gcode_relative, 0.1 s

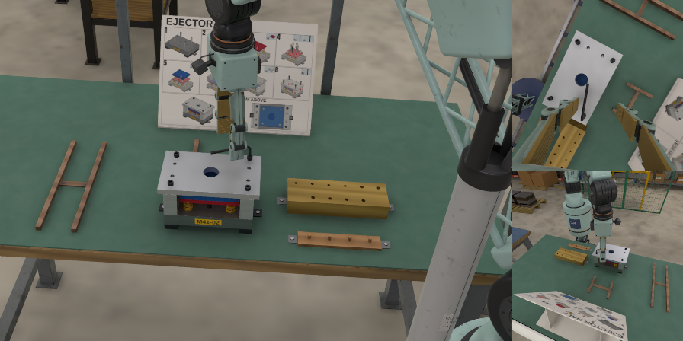R 698 396 167, -1 -1 -100, 99 17 -1, 96. Base. Camera -533 551 1069, 77 -14 -63, -14 -99 5

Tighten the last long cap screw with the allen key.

G91 G1 X7.2 Y2.2 Z-0.1 A0.0 B0.1 C0.2 S95.9
